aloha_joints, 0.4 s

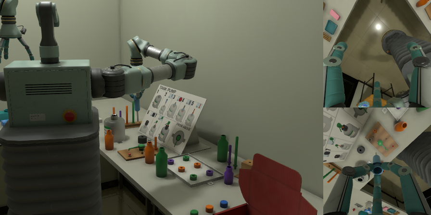R joints 96 66 -79 114 -128 131 62, 413 -351 282, -1 0 -100, -50 87 1, 22, tips 0 -17 146, 18 10 147, -17 11 147. L joints 130 40 -92 101 -105 135 -75, 406 200 472, 0 0 -100, 0 -100 0, 142, tips 0 82 147, 71 -41 147, -71 -41 147. Torso joints 379. Base. Camera -1294 -147 687, 95 -18 -26, -19 -98 1
[2.268, 0.698, -1.608, 1.759, -1.840, 2.364, -1.313, 1.00, 0.000, 0.082, 0.147, 0.071, -0.041, 0.147, -0.071, -0.041, 0.147, 1.682, 1.146, -1.381, 1.995, -2.236, 2.294, 1.085, 0.16, 0.000, -0.017, 0.146, 0.018, 0.010, 0.147, -0.017, 0.011, 0.147, 0.379, 0.000, 0.000, 0.000]

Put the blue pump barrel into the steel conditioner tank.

[2.267, 0.699, -1.607, 1.761, -1.840, 2.364, -1.311, 1.00, 0.000, 0.082, 0.147, 0.071, -0.041, 0.147, -0.071, -0.041, 0.147, 1.680, 0.844, -1.413, 1.660, -2.288, 2.260, 1.064, 0.05, 0.000, -0.006, 0.140, 0.000, 0.000, 0.137, -0.001, 0.000, 0.137, 0.380, 0.000, 0.000, 0.000]
